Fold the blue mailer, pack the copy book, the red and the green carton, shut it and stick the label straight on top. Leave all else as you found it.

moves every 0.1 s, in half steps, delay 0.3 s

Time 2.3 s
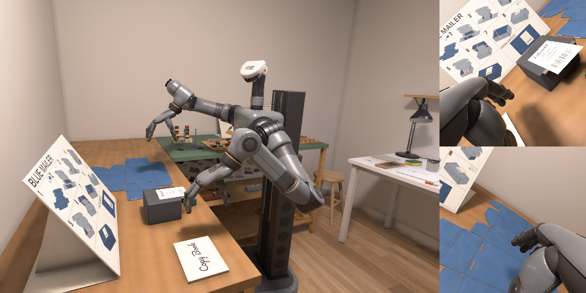C515 R436565525500600500402500479096t517487622i529606624m506607625r482607621e455530619 L493589419499600500598501520096t517513622i529394623m506393625r482393621e581596449

hold
R500496500 L500496500
R500488500e500488500 L500488500e500488500
R500478500e500476500 L500478500e500476502
R502466500e500466500 L500466500e502466502
R502458502e500460500 L502458502e500460498
R500448500e502454500 L500448500e497456494
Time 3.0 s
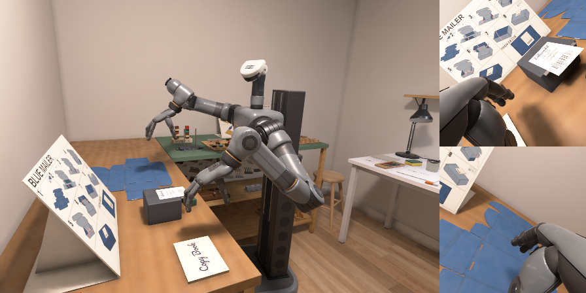C515 R436563525500600500402500479096t517487622i529606624m506607625r482607621e455529619 L493587419499600500598501520096t517513622i529394623m506393625r482393621e580595449

R500448500e500454500 L500448500e495456495
R500456500e500458500 L500454500e498458498
R500460500e500460500 L500460500e500460500
R500462500e500460500 L500462500e502460502
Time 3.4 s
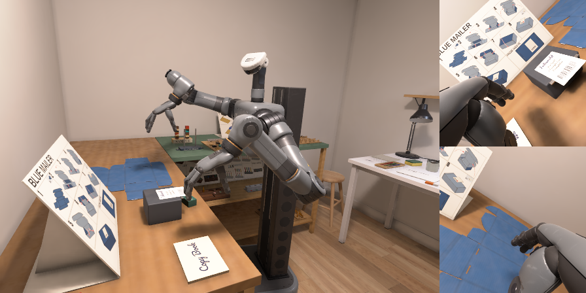C515 R436553525500600500402500479096t517487622i529606624m506607625r482607621e455520619 L493577419499600500598501520096t517513622i529394623m506393625r482393621e580587449

R500460500e500460500 L500460500e502460502
R500458500e500460500 L500458500e500458500
R500460502e500458500 L500458500e500458500
R500460502e500458502 L500460500e500460502
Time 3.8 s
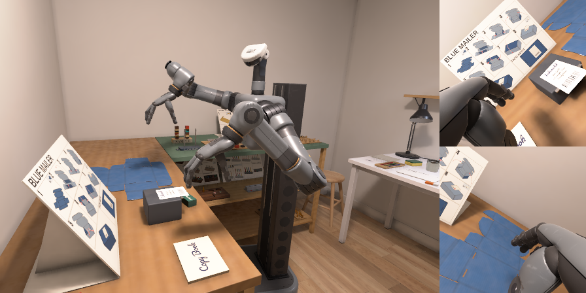C515 R436544525500600500402500479096t517487622i529606624m506607625r482607621e455511619 L493568419499600500598501520096t517513622i529394623m506393625r482393621e580578448

R500458500e500458500 L500458502e500458502
R500458500e500458500 L500458502e502458502
R500458500e500458500 L502458500e502456500
R500456500e500458500 L500456500e500458498
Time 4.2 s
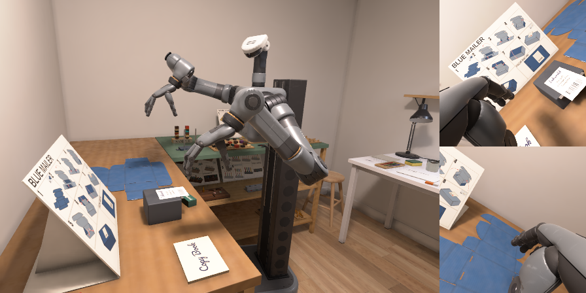C515 R436535525500600500402500479096t517487622i529606624m506607625r482607621e455502619 L493559419499600500598501520096t517513622i529394623m506393625r482393621e580569448

R500460500e500460500 L500460500e500460500
R500462500e500460500 L500462500e500460502
R500460500e500458500 L500460500e500458502
R500462500e500460500 L500462500e503458504
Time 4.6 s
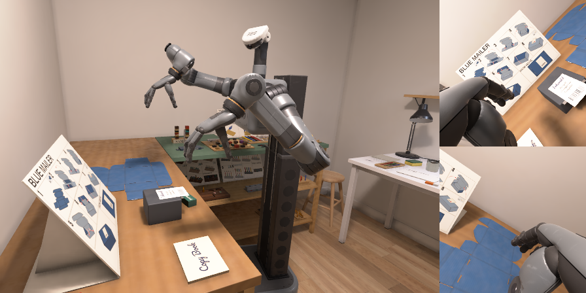C515 R436526525500600500402500479096t517487622i529606624m506607625r482607621e455493619 L493550419499600500598501520096t517513622i529394623m506393625r482393621e580560448

R500470502e500464502 L500470500e505464505
R500482502e500478502 L500482500e503478506
R500492500
hold
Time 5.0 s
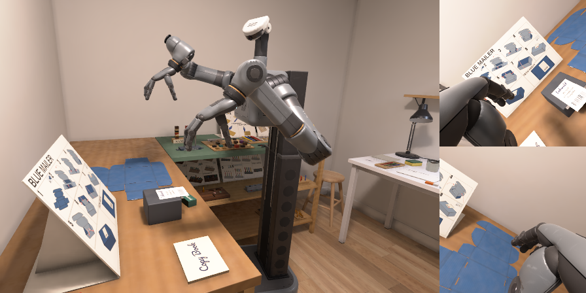C515 R436518525500600500402500479096t517487622i529606623m506607625r482607621e455484619 L493542419499600500598501520096t517513622i529394623m506393625r482393621e580551449

L500500500
hold
hold
B500500499
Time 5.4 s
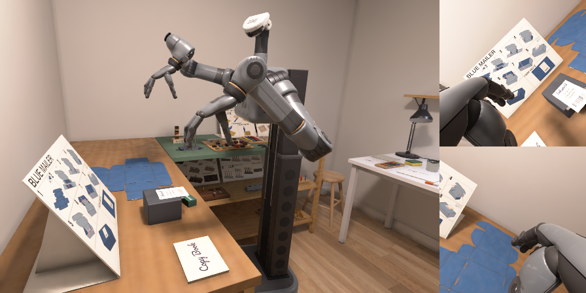C515 R436516525500600500402500479096t517487622i529606624m506607625r482607621e455481619 L493540419499600500598501520096t517513622i529394623m506393625r482393621e581548450

B500500492
B501500481
R500500502 B502500468
L497498505 B502500457
R497500507 L495498505 B502500447
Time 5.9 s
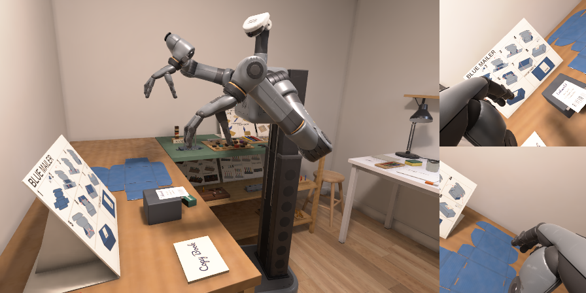C515 R436516525500600500402500480096t517487622i529606624m506607625r482607621e455481619 L492540419499600500598501520096t517513622i529394623m506393625r482393621e580548449

B502500439
B503500432
B504500427
B504500422
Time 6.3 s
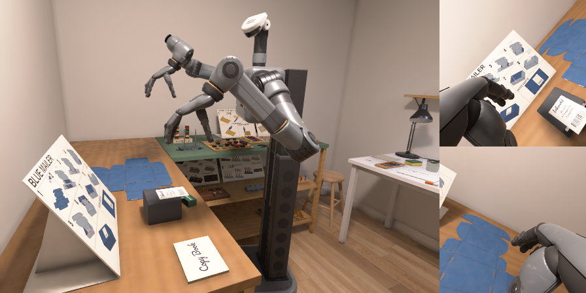C515 R432516540500600500400500491096t517487622i529606624m506607625r482607621e463481631 L475540428499600500600501508096t517513622i529394623m506393625r482393621e566548447

L498500502 B503500420
B503500421
B504500422
B504500425
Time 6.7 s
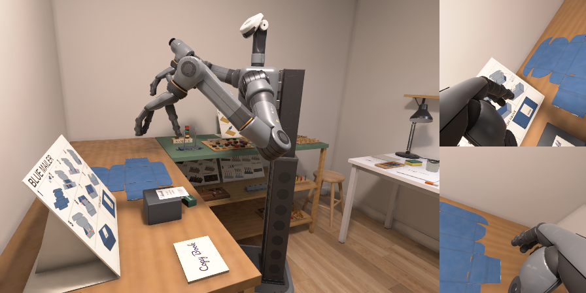C515 R430516567500600500401500513096t517487622i529606623m506607625r482607621e480481650 L448540448499600501599501487096t517513622i529394623m506393625r482393621e542548448

R500500500 B503500431
B502500438
B502500448
B502500457
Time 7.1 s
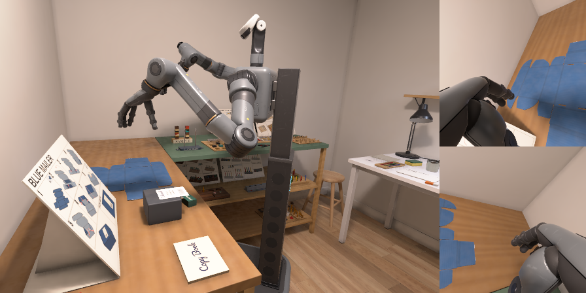C515 R435516596500600500406500535096t517487622i529606624m506607625r482607621e502481665 L425540476500600501593501464096t517513622i529394623m506393625r482393621e516548454

L501500496 B502500468
R499500496 B501500480
B501500492
L501500496 B501500503
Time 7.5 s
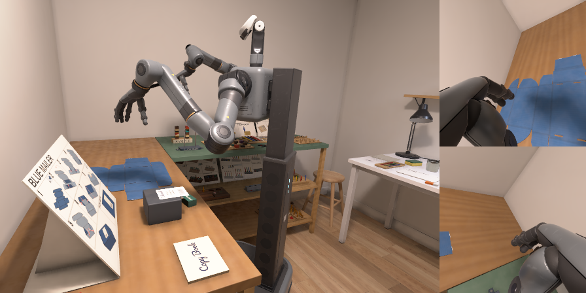C515 R442516616500600500413500550096t517487622i529606624m506607625r482607621e520481672 L413540499500600500586501450096t517513622i529394623m506393625r482393621e499548462

R499498496 B503500514
B506500525
L500500498 B508500536
B510500544
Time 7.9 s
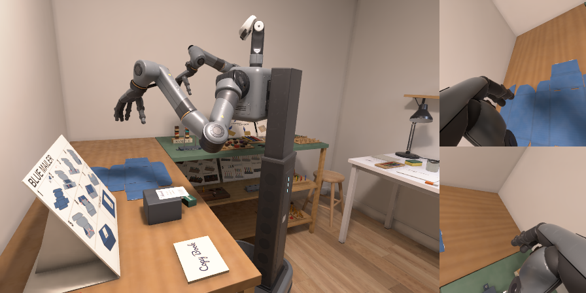C515 R444516619500600500415500553096t517487622i529606624m506607625r482607621e523481674 L411540504500600500585501447096t517513622i529394623m506393625r482393621e495548464

R496500499 B512501553
B514501560
R500500498 L502500498 B515501566
R500500498 B516501571
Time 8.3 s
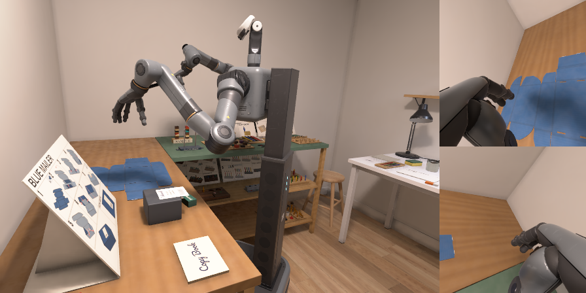C515 R436516610500600500410500545096t517487622i529606624m506607625r482607621e509481672 L414540491500600500589501455096t517513622i529394623m506393625r482393621e502548461

B517501576
B518501579
L500500498 B519501580
B519502581
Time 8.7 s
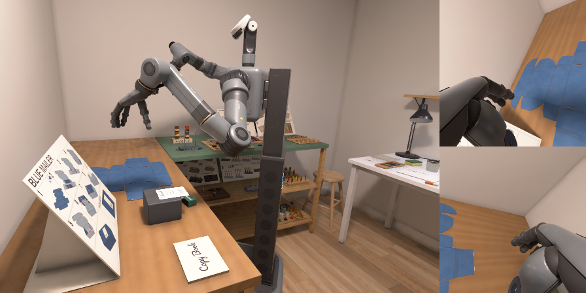C515 R422516589500600500404500526096t517487622i529606624m506607625r482607621e482481664 L424540469499600500596501473096t517513622i529394623m506393625r482393621e516548456

B519502581
B518501578
B517501573
B516501569
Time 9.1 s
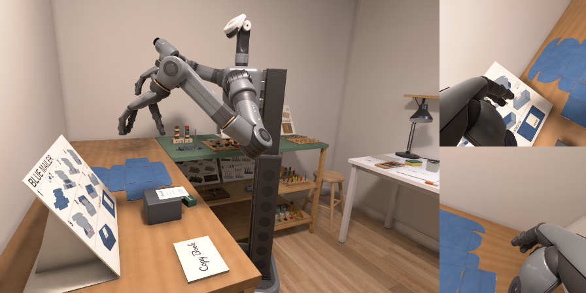C515 R410516560500600500400500503096t517487622i529606623m506607625r482607621e451481647 L441540444499600500600501497096t517513622i529394623m506393625r482393621e534548453

B515501565
B513501557
B511501548
L500498502 B509501539
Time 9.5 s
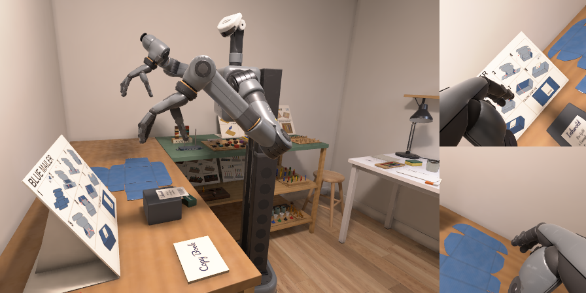C515 R406516531500600500402500480096t517487622i529606624m506607625r482607621e427481625 L462540425499600500598501519096t517513622i529394623m506393625r482393621e550548455

B507501529
R501500504 L499498504 B505501520
R501500504 B502501509
R499500504 L498500502
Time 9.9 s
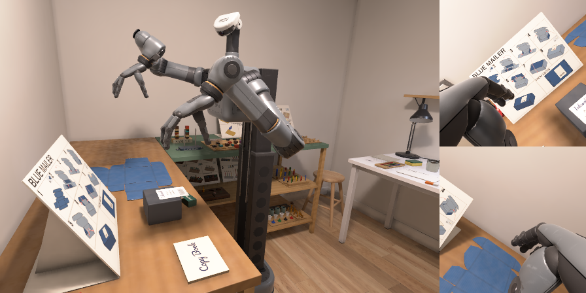C515 R407516512500600500406500466096t517487622i529606624m506607625r482607621e413481608 L479540415499600500594501534096t517513622i529394623m506393625r482393621e561548458

hold
L500498502
hold
hold
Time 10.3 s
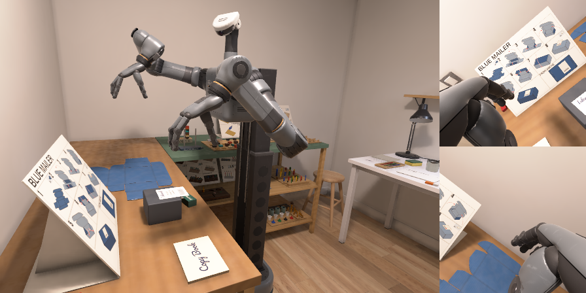C515 R408516507500600500407500462096t517487622i529606624m506607625r482607621e410481603 L483540413499600500593501537096t517513622i529394623m506393625r482393621e564548459

B500500500
R502500500
R508502497497498494500
R515506492492498489500
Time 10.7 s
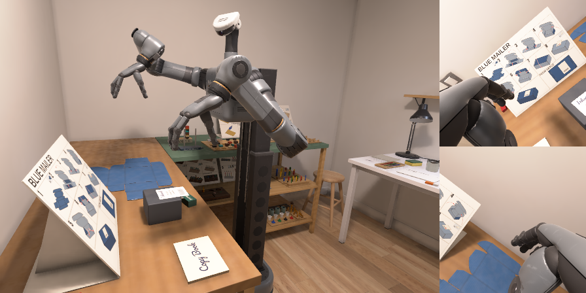C515 R408516508500600500407500462096t517487622i529606623m506607625r482607621e410481604 L482540413499600500593501537096t517513622i529394623m506393625r482393621e564548459

R524510486487496482500e499512504
R536512481484496474500e497514510
R545510475479496465500e497520510
R554504472474496457500e497526510
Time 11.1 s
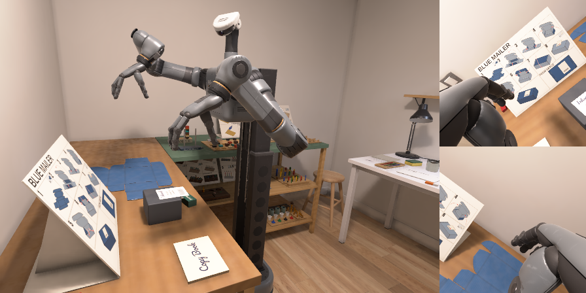C515 R410517507504600498408503462096t517487622i529606623m506607625r482607621e410483604 L482540413499600500593501537096t517513622i529394623m506393625r482393621e564548459

R562496469468498448500e497536519
R566482466465500440500e497540521
R566466466460504433500e499540522
R560444465457508425500e500544526
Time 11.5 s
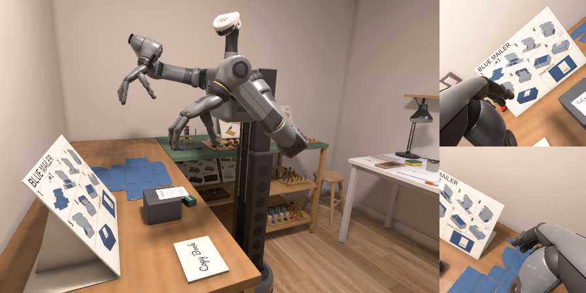C515 R420519501529594484412519457096t517487622i529606623m506607625r482607621e410487606 L482540413499600500593501537096t517513622i529394623m506393625r482393621e564548459

R546426467456514418500e502546526
R524410472454520408500e504550530
R501402478457526399500e508558527 Le500498502
R475404481462530390500e510560525
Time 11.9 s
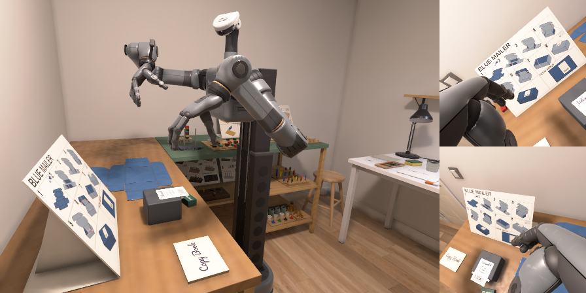C515 R435510493567563460427546450096t517487622i529606623m506607625r482607621e409495610 L482540413499600500593501537096t517513622i529394623m506393625r482393621e564548459

R451422485469532383500e512558525
R428450488478536376500e515564518
R401482488487538371500e516564516
R381524489494538363500e518562515
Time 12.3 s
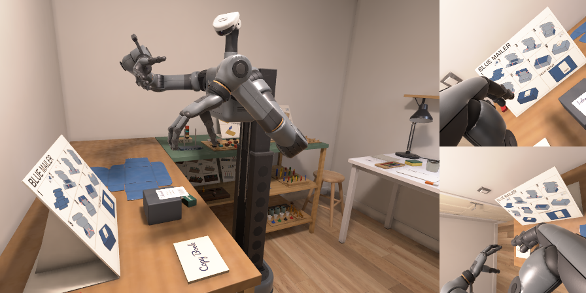C515 R437488486577492437460571442096t517487622i529606623m506607625r482607621e411505615 L482540413499600500593501537096t517513622i529394623m506393625r482393621e564548459

R368572493502542362500e522564515
R366620499510544361500e524560515
R380666509516546360500
R403706524524548363500
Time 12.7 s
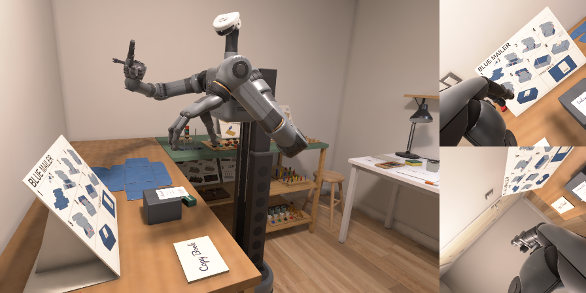C515 R416481483519435426518576438096t517487622i529606623m506607625r482607621e414518619 L482540413499600500593501537096t517513622i529394623m506393625r482393621e564548459

R427720541528550371500e531552518
R446716560529550381500e533548519
R457696579531550392500e533542519
R463660594530550405500e529532522
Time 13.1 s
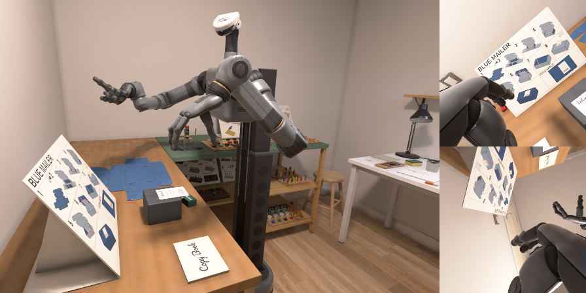C515 R387515485438469428559542431096t517487622i529606623m506607625r482607621e419530622 L482540413499600500593501537096t517513622i529394623m506393625r482393621e564548459

R473628605528546417500e528526522
R483604608527540423500e528522524
R499584603524532430500e526520523
R516568597521526434500e525518521
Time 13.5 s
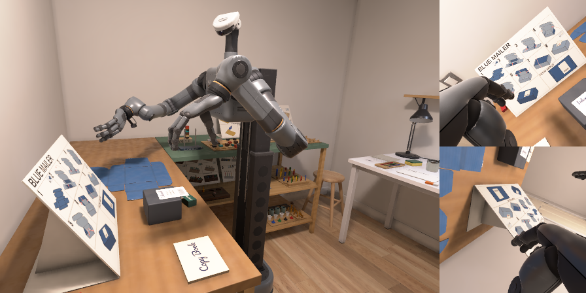C515 R376559502420543457552511415096t517487622i529606623m506607625r482607621e426539626 L482540413499600500593501537096t517513622i529394623m506393625r482393621e564548459

R529554589520520441500e523514521
R535540576517514447500e521512517
R538530565511510452500e518510515
R538520555510506456500e518508514
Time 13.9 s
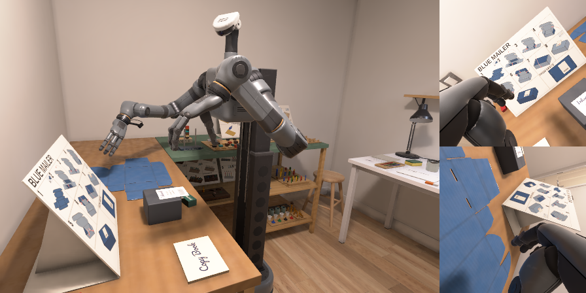C515 R376580525448584485533504406096t517487622i529606623m506607625r482607621e432544632 L482540413499600500593501537096t517513622i529394623m506393625r482393621e564548459

R535512547509504464500e514506510
R532506538506502471500e511506508
R524502529503500477500e509504507
R517502520502500484500e505502503
